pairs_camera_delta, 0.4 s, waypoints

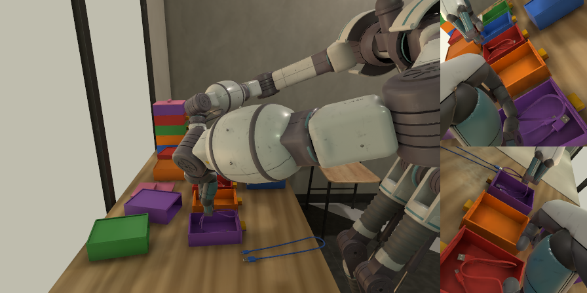R -62 82 1106, 4 95 31, -4 31 -95, 29, tips 24 24 133, 25 92 135, 9 54 93. L -32 186 834, 4 95 31, 6 31 -95, 0, tips 24 -45 134, 28 -65 136, 9 -55 81. Base. Camera 509, -3 -95 -31

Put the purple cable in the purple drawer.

R: position x=+0 y=+0 z=+0 rotation rx=+0.5 ry=-0.5 rz=-0.3 grip=+1 thumb thumb_x=+0 thumb_y=-1 thumb_z=+0 index index_x=+0 index_y=+0 index_z=+0 middle middle_x=+0 middle_y=+1 middle_z=+0 | L: position x=-16 y=+38 z=+11 rotation rx=-0.2 ry=-0.6 rz=+0.2 thumb thumb_x=+1 thumb_y=-4 thumb_z=-2 index index_x=+0 index_y=+3 index_z=-1 middle middle_x=+0 middle_y=+0 middle_z=+0 | base forward=-1 left=+0 turn_left=+0.0
